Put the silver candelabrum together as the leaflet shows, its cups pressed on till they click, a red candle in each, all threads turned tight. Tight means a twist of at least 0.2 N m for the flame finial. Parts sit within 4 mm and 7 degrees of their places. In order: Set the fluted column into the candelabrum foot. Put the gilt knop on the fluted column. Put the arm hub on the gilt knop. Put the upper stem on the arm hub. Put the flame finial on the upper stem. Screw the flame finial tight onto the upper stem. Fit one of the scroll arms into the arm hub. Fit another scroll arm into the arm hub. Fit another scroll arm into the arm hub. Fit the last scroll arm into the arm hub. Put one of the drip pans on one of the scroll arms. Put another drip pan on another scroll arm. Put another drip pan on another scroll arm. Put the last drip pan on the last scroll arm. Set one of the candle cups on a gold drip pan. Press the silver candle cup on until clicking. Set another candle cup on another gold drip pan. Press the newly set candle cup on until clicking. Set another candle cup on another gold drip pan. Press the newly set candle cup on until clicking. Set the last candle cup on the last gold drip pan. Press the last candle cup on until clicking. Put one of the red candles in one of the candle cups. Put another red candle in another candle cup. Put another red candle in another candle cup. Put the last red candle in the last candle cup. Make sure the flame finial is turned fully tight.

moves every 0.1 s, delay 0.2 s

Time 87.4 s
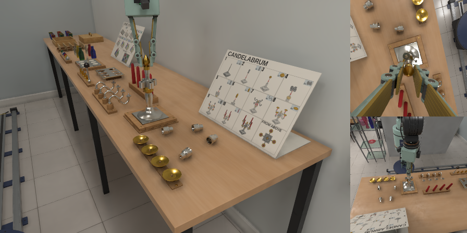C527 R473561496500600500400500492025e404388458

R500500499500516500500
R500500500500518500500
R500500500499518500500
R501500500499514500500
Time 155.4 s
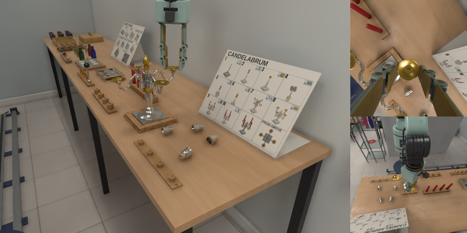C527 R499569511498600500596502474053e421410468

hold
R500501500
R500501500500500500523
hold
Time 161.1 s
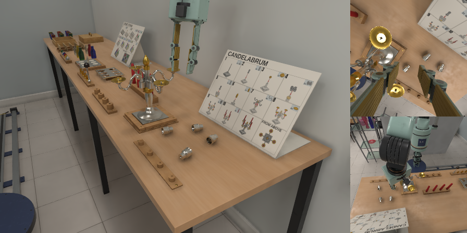C527 R509566483487598485583502445052e414432483

R510525441495506501500
R507530443495506501500
R503536447495505501500
R501542451496504501500
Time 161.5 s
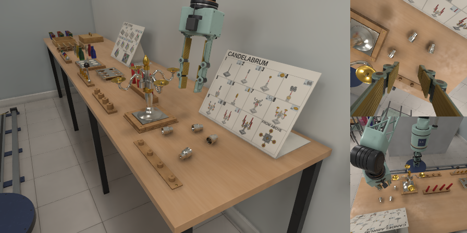C527 R514573460483597482578502437052e421446469

R498548461496503500500
R496550471497503500500
R495543483497502500500
R497531490
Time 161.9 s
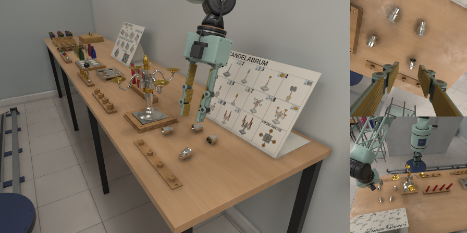C527 R514592435478595479572502431052e426462458

R498514497
R499504500
hold
hold
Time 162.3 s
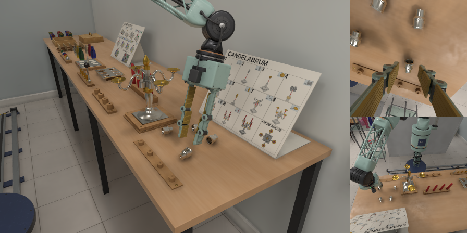C527 R512606430476595478571501429052e428472455

R498510499
R496518496
R495524495500501500500
R496522495
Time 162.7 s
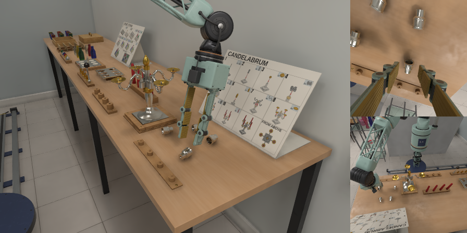C527 R512607430477595477571500429052e428471455

R497517496
R497512497
R499506498
R500502499
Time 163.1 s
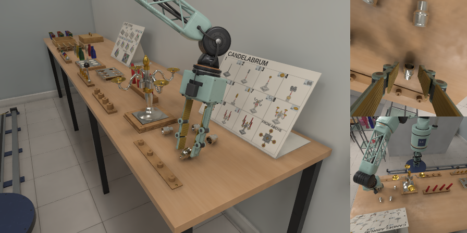C527 R510617428476595478570501429052e429477454

hold
R500499500500500499460
R500500500500500500460
R500500500500500500460
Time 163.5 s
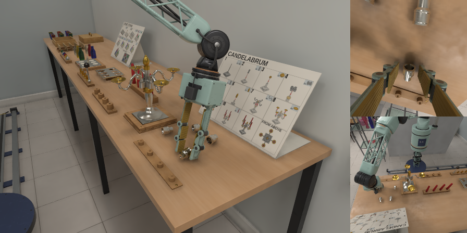C527 R510618427477595478570500429052e429477454

R500501500500500500460
R499500500500500500465
R500500500
hold
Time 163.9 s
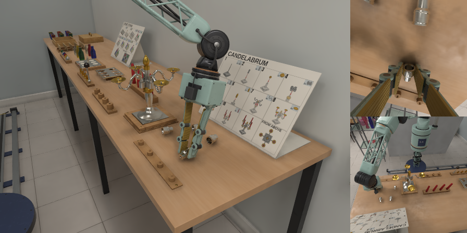C527 R510618427477595478570500429030e429477454

hold
R504487507502498498500
R509473516505495495500
R513462528510491492500
R514461537515488490500
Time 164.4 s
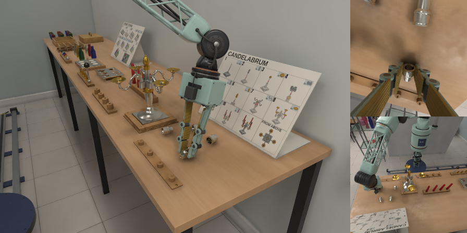C527 R510617428478595478571500430029e428474454

R512461542519486488500
R509463542522485488500
R506468538524485490500
R504472534524486492500
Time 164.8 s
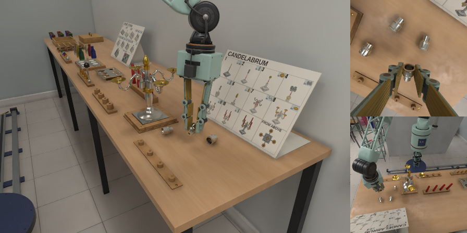C527 R516600443496600493583499444029e422451456

R502474532524486493500
R501474533525485493500
R498473537528483495500
R495470542531482496500
